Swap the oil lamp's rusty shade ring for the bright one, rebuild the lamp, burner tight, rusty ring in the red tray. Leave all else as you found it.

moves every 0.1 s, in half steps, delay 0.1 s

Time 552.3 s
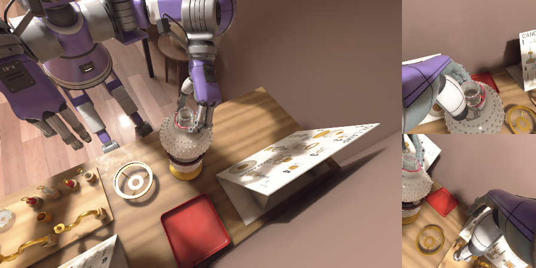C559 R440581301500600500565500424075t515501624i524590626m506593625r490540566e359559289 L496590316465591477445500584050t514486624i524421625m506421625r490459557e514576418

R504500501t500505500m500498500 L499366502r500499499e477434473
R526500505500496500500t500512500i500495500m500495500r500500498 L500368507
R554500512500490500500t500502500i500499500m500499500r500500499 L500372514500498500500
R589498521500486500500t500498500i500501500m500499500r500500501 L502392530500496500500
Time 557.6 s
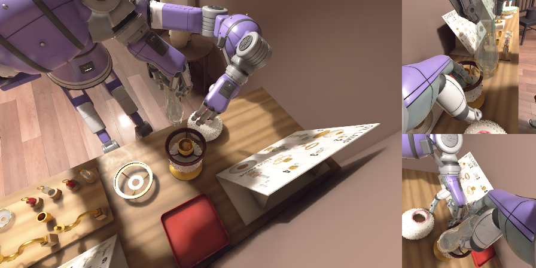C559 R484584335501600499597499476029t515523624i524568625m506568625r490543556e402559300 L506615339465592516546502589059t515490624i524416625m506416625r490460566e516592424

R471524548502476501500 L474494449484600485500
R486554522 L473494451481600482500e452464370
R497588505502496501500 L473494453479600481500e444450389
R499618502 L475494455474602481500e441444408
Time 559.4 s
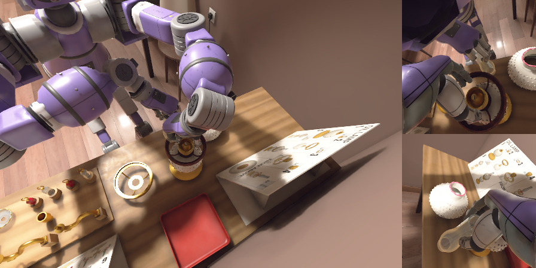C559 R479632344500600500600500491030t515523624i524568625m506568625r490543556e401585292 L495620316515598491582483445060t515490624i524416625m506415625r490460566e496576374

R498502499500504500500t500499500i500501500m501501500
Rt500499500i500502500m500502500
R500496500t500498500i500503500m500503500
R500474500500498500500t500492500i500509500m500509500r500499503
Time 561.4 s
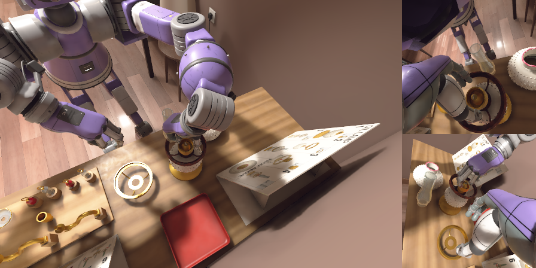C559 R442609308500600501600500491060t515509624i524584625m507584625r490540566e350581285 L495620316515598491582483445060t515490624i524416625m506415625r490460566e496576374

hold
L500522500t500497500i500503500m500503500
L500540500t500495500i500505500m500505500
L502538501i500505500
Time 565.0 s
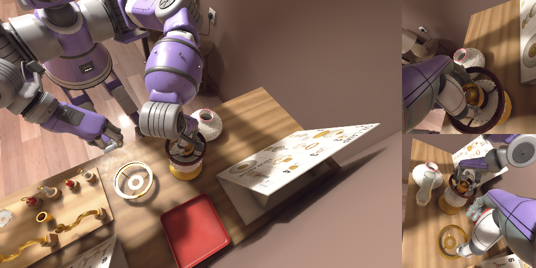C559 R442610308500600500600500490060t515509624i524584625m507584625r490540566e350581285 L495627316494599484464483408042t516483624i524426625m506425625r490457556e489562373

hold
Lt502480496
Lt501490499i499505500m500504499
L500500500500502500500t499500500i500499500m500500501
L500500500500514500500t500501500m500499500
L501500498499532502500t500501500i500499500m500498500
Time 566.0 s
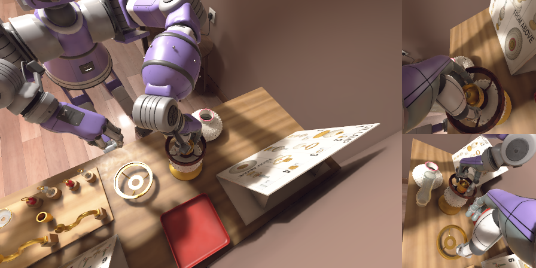C559 R442610308500600500600500490060t515509624i524584625m507584625r490540566e350581285 L496627316487599489428483433049t516486625i525422625m506422625r490457556e492559377

L501496498500612500500r500501506e535486556
L501498496499614502500r500501506
L498500496499612502500e538506561
L499502497500614500500r500501503
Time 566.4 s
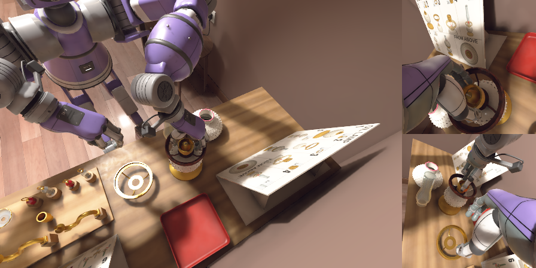C559 R442609308500600500600500490060t515509624i524584625m507584625r490540566e350581285 L496626316483598502402483511054t515488625i524419625m506419625r490459563e499557389

L499500497500610500500e536522558
L497500498499610502500
L497500498499610502500
L498502499499606502500e521536526
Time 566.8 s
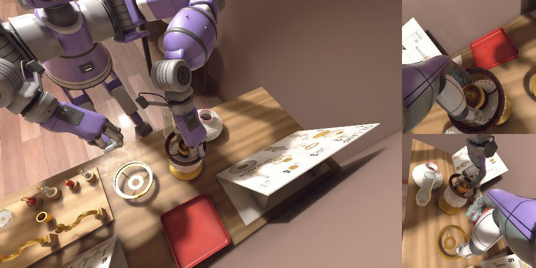C559 R442609308500600500600500490060t515509624i524584625m507584625r490540566e350581285 L495626316491598515445483582054t515488625i524419625m506419625r490460566e507561401

L498502499501602503500
L497500501502600501500e515562496
L499500502500604500500
L499502502501608503500
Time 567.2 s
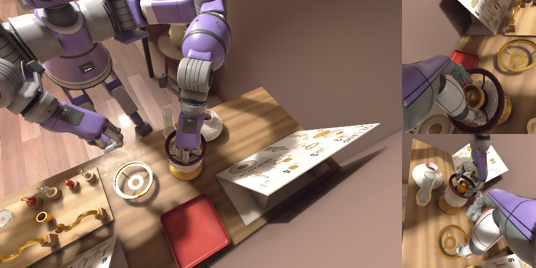C559 R442610308500600500600500490060t515509624i524584625m507584625r490540566e350581285 L495626315504598517520482596054t515488625i524419625m506419625r490460566e511572403

L497500501502612501500e485528450
L496502502500614500500
L498500503500614500500
L499502504502616501500e460502426
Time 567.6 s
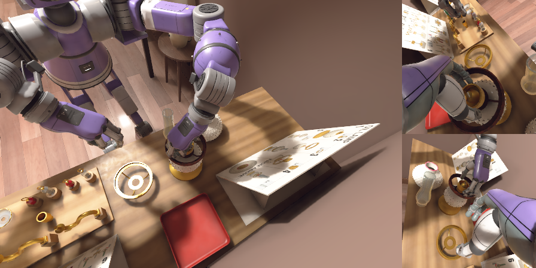C559 R442609308500600500600500490060t515509624i524584625m507584625r490540566e350580285 L495625316515598508585483550054t515488625i524419625m506419625r490460566e509579394

L499502502501614498500
L499504502501616498500
L501506503501598498500e459496449
L501504503501556498500
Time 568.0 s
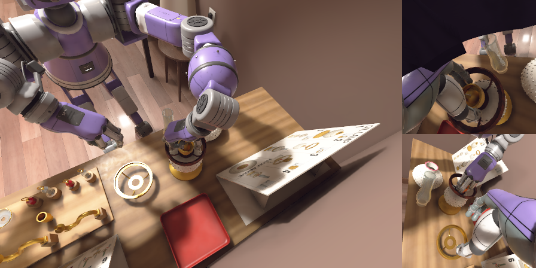C559 R442609308500600500600500490060t515509624i524584625m507584625r490540566e350581285 L495626316515599493593483467054t515488625i524419625m506419625r490460566e500581378

hold
hold
L501500498501500498500
hold
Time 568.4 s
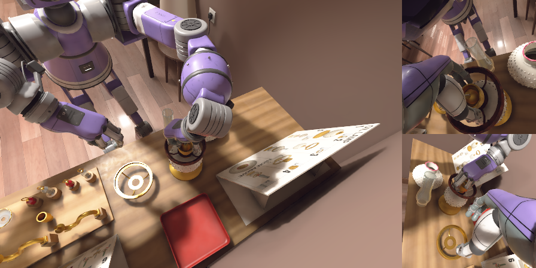C559 R442610308500600500600500490060t515509624i524584625m507584625r490540566e350581285 L495627316513599490582483445054t515488625i524419625m506419625r490460566e497580375

hold
Lt500496500i500504500m500504500
L500502500500498500500t500490500i500505500m500505500
L500500500500494500500t500494500i500505500m500505500
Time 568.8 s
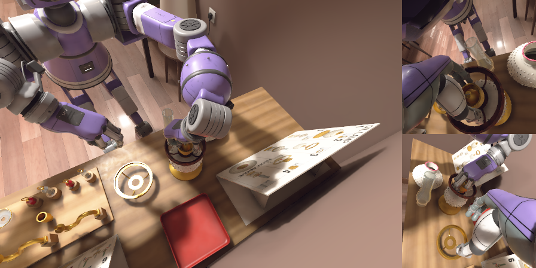C559 R442610308500600500600500490060t515509624i524584625m507584625r490540566e350581285 L495627316514599491582483445053t515488625i524420625m506419625r490460566e497580374

L500500500500488500500t500501500i500505500m500505500
L500500500500468500500i500499500m500502500
L498500499500444500500t501492499i500503500m500503499
L499500497498416499500t502483497i499506499m500507498r500500497e536496548
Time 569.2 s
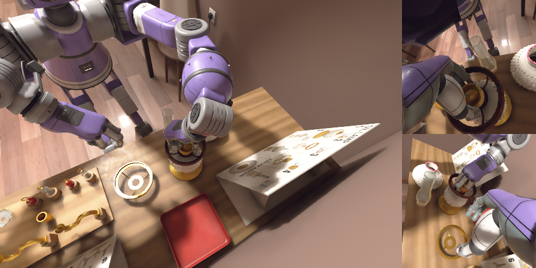C559 R442609308500600500600500490060t515509624i524584625m507584625r490540566e350581285 L495627316515599492588483456047t514486625i524424625m506424626r490460566e498580376

L501500496500398500500t502478496i499510498m500510497
L501500498500390500500r500500497
L501500498500388500500t502479496i499511498m500511497r500500497e538490573
L502498497497390501500
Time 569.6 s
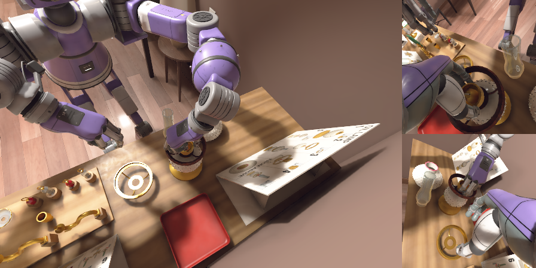C559 R442610308500600500600500490060t515509624i524584625m507584625r490540566e350580285 L495627316517598505595482525043t514483624i524425625m506425625r490460563e506580388

L503498499497390501500t503479496m500510498r500500497e522470565
L503500499497390501500
L503500499500392500500r500499497
L503500499500394500500e496454521
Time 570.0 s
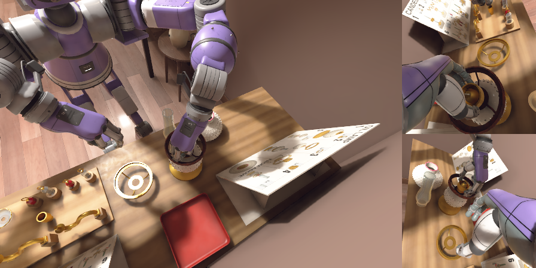C559 R442609308500600500600500490060t515509624i524584625m507584625r490540566e350581285 L495627315508598515545483588042t514482624i524425625m506425625r490460559e511574401

L503500499500396500500
L502500501500394500500t504479495r500499499
L502500501501390498500e476456475
L502500501501390498500
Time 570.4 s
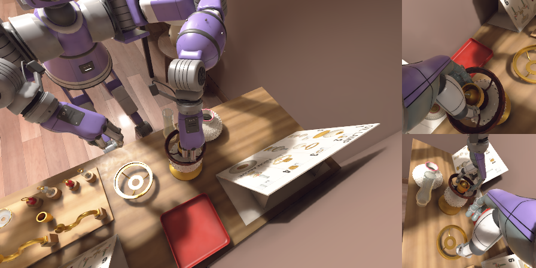C559 R442610308500600500600500490060t515509624i524584625m507584625r490540566e350581285 L495627316493598516468482593042t513482624i524425625m506425625r490459557e509565403

L501500503501388498500t505479496m500510497r500499499e465464451
L501500503501388498500
L501498503501388498500e460482437
L501498503503388499500
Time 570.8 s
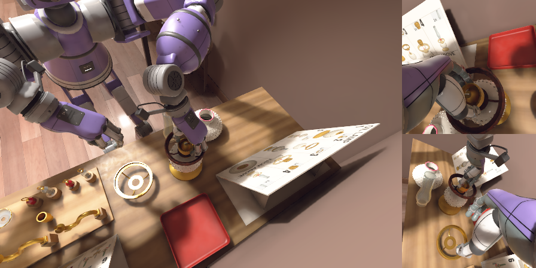C559 R442609308500600500600500490060t515509624i524584625m507584625r490540566e350581285 L496627316483598506409482539042t515482624i524425625m506425625r490457556e502558394

L499498502503386499500e459502435
L499500502503390499500
L499500502501388498500e463510447
L499498502501390498500
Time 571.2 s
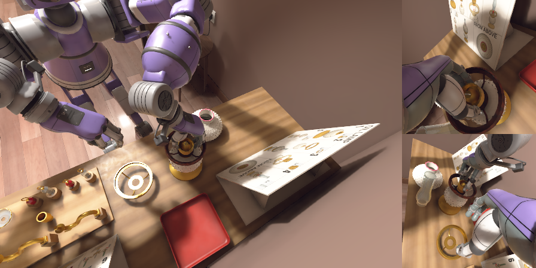C559 R442609308500600500600500490060t515509624i524584625m507584625r490540566e350581285 L496627316484598492411482457042t515483624i524425625m506425625r490457556e495558381

L497498501502392501500
L498498499502426501500
hold
L500500500500494500500
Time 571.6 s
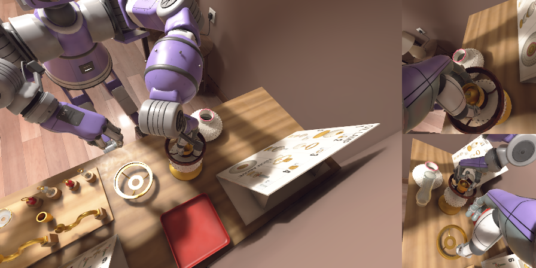C559 R442610308500600500600500490060t515509624i524584625m507584625r490540566e350581285 L495626316493598484462483409042t515482624i524425625m506425625r490457556e490563373

hold
hold
L503498499500502500500t502482497i498509499m500508498
L503498499500506500500t501492499i499504499m500503499
